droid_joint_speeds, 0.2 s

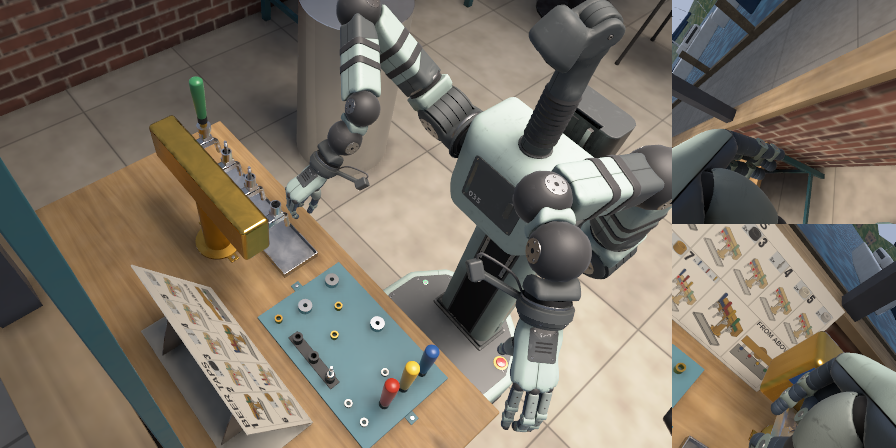R joints 154 47 38 136 59 9 -6, 436 -246 264, 0 0 -100, 99 -12 0, 11, tips 13 23 105, 13 56 106, 5 37 62, -8 34 55. L joints 166 4 16 71 73 -48 -12, 498 301 542, 1 0 -100, -66 -75 -1, 81, tips 13 10 103, 18 -89 104, 3 -89 105, -11 -90 102. Torso joints 691. Base. Camera 862 337 1237, -39 -43 -81, -80 60 7

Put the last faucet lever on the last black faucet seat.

[-0.56, -0.51, 0.37, 0.02, -0.33, 0.27, 0.07, 0.87, 0.000, 0.000, 0.000, 0.000, 0.000, 0.000, 0.000, 0.000, 0.000, 0.000, 0.000, 0.000, -0.01, -0.02, -0.01, -0.03, 0.00, -0.02, -0.02, 0.00, 0.000, 0.000, 0.000, 0.000, 0.000, 0.000, 0.000, 0.000, 0.000, 0.000, 0.000, 0.000, -0.005, 0.000, 0.000, 0.00]
